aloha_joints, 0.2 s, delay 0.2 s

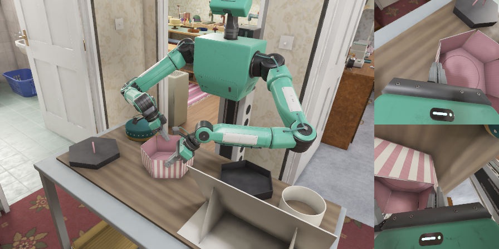R joints 51 30 -58 102 -93 93 116, 499 -53 93, -30 40 -86, -80 -61 0, 1. L joints 59 39 -71 102 -118 51 6, 648 76 91, 41 -53 -74, -80 -60 -1, 1. Torso joints 622. Base. Camera 1329 638 753, -72 -50 -48, -59 81 4
[1.023, 0.689, -1.246, 1.776, -2.068, 0.882, 0.104, 0.01, 0.895, 0.519, -1.007, 1.779, -1.630, 1.623, 2.016, 0.01, 0.622, 0.000, 0.000, 0.000]

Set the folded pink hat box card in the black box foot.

[1.032, 0.697, -1.240, 1.790, -2.051, 0.894, 0.105, 0.00, 0.906, 0.514, -1.003, 1.787, -1.625, 1.628, 2.029, 0.00, 0.622, 0.000, 0.000, 0.000]
